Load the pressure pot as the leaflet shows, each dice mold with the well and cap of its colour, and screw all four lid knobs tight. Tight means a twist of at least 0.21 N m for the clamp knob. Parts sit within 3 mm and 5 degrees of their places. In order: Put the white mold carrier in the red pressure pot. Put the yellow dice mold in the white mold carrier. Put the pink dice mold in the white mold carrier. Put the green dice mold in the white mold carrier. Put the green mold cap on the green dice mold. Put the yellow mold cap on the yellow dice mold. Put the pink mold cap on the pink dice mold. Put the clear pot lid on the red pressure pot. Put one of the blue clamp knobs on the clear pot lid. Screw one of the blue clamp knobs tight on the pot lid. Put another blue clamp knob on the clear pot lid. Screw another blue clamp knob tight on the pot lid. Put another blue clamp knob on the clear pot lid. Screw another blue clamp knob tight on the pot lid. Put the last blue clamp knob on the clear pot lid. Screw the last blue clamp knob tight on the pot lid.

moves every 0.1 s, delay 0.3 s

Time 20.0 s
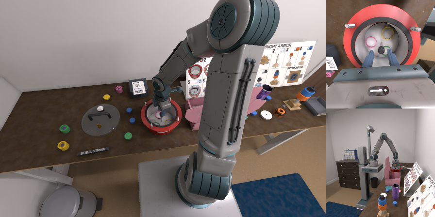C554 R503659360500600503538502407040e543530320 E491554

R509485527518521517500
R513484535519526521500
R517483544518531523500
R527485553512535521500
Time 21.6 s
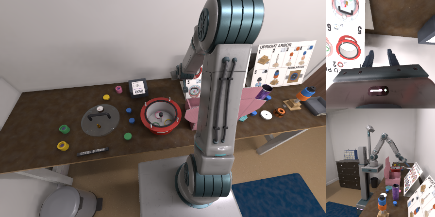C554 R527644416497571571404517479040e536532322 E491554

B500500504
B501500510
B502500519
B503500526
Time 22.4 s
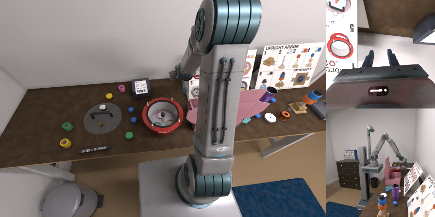C555 R525644414498571571404518479040e532531319 E491554

R501500498 B506500557
R501500498 B507500562
B507501567
R500501499 B507501572
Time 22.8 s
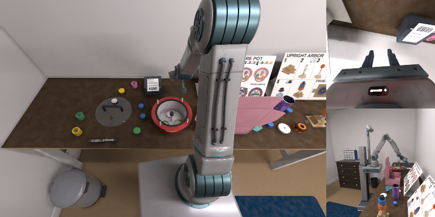C555 R524644414498571571404518479040e531531318 E491554

B508501576
B508501579
B508501581
B508501582
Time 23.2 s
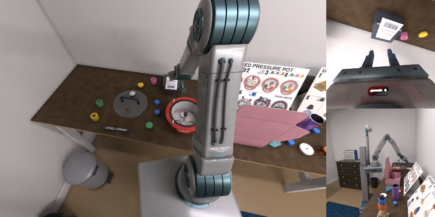C555 R524644413498571571404518479040e530531318 E491554

B509501585
B509501588
R501501499 B509501588
B509501588
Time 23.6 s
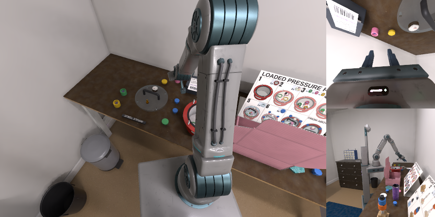C555 R523644412498571571404518479040e528531317 E491554

B509501587
B509501586
B509501583
B508501581
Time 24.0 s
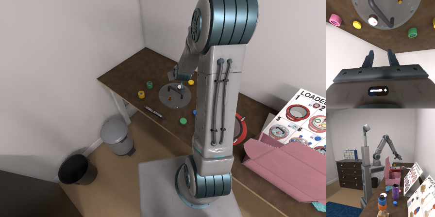C555 R522645412498571571404518479040e528531316 E491554

B508501578
B508501574
B507501569
B506501565
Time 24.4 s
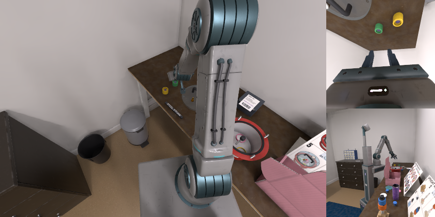C555 R523645412498571571404518479040e528531316 E491554

R501500498 B506501561
R501500499 B506501555
B505501549
B504501543
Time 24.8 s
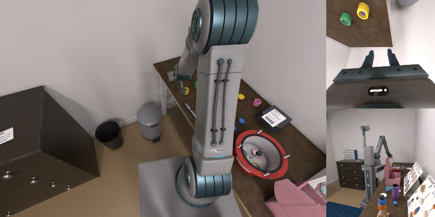C555 R522645412498571571404518479040e528531316 E491554

R501500498 B504501537
B503501530
B502501523
B501501516
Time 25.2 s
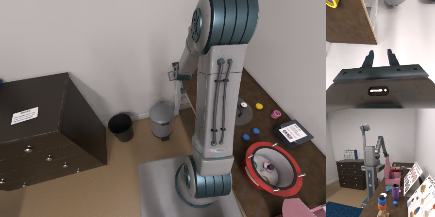C555 R523644412498571571404518479040e528531316 E491554

R501500499 B501501509
B504501503
B515501500
R500501499 B530501499
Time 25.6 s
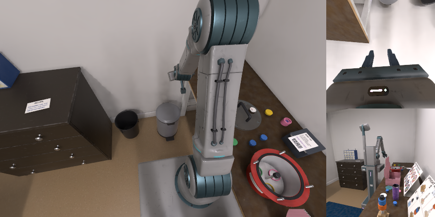C555 R523644412498571571404518479040e528531316 E491554

B541501494
B543500491
R495502500500500500500 B534500491
B518500492
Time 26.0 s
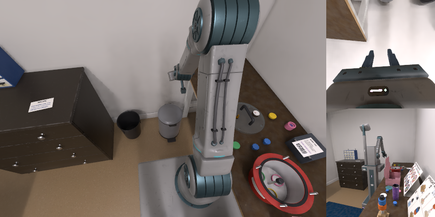C555 R522644413497570571404517479040e527531318 E491554

hold
hold
hold
hold
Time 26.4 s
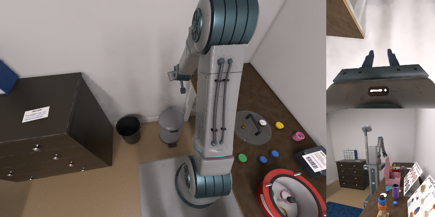C555 R523645412498571570404518479040e530531315 E491554

R497501500
hold
hold
hold
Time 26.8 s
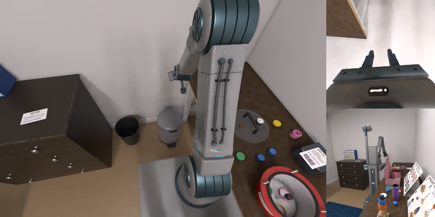C555 R523645412497571571404517479040e528531317 E491554

hold
hold
E495500
E476498
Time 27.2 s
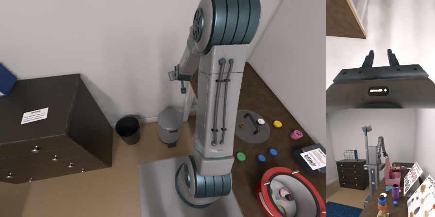C555 R523644412497571571404517479040e529531316 E491554

E446496
E412493
E382491
E363490
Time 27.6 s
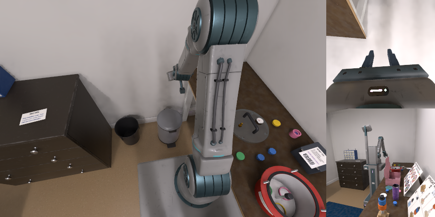C555 R519644413496571571404517477040e527531317 E490554

E358490
E366490
E388491
E421494
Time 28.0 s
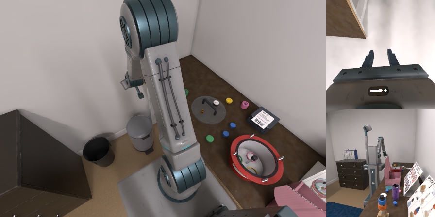C553 R441645404466571562423517439040e488531320 E465552

hold
hold
hold
hold
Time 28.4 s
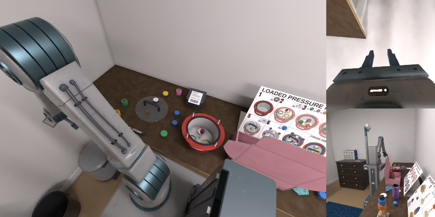C550 R364646353440571538462517409040e446532303 E436550

hold
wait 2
R506502503499503501500
R512504508497508503506
R522507517493514507500
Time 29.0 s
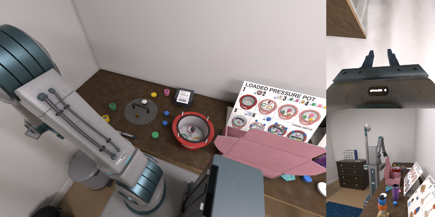C550 R356646343438571534469517407040e442532299 E432550

R532510525489521510509
R541513534484528513500
R545516538481532515506
R547518540478533514500
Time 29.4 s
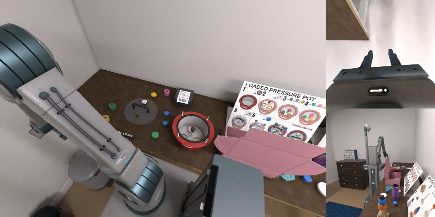C550 R361647347438569537458511410046e443532301 E432550

R547520540477533513505
R547521539475532508500
R545524535472530502500
R540523527470528495500
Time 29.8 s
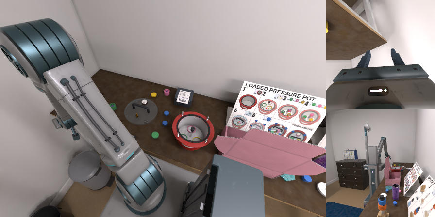C550 R379654362443569546424478439059e449534314 E432550

R535521518470525489500
R529518510471523485500
R525516506473522483500
R521517504477520483500e453527500
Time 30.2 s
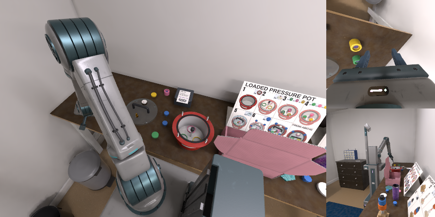C550 R398663376460583538409461491064e457537325 E432550

R519518503482517484500e461531509
R515517502489510489500e472527511
R508514501495504494500e481520509
R502509499e488513506
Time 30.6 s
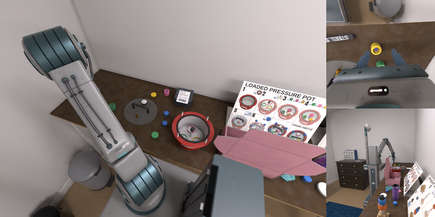C550 R409670380489599510407486533064e443543324 E432550

R500504498500500500500e491509503
Re493506501
hold
hold
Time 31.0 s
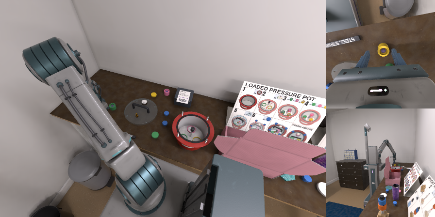C550 R413676381501600500410501543064e437549327 E432550

hold
hold
hold
R501500498
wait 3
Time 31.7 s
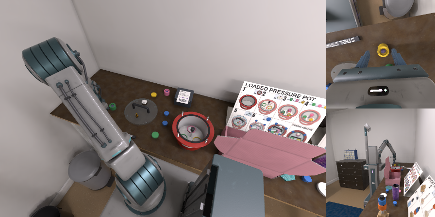C550 R413676381500600500410500543064e437549327 E432550

R501503503
R500508507
R499516508
R499522507
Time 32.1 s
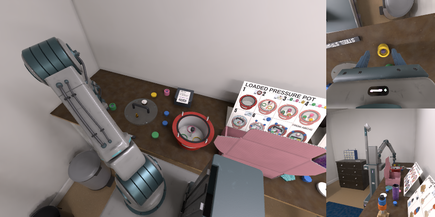C550 R413676380500600500410500543064e437549327 E432550

R500521504
R501515501
R501508499
hold
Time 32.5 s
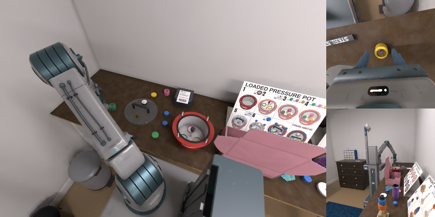C550 R412683384500600500410500543064e435554331 E432550

hold
R501500499500500500460
R501500499500500500460
R501500499500500500460
R502501499500500500460
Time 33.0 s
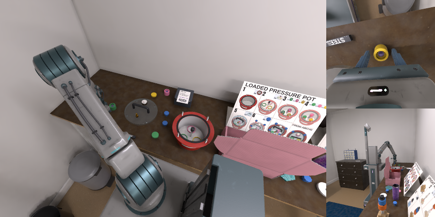C550 R412686384500600500410500543064e434556333 E432550

hold
hold
hold
hold
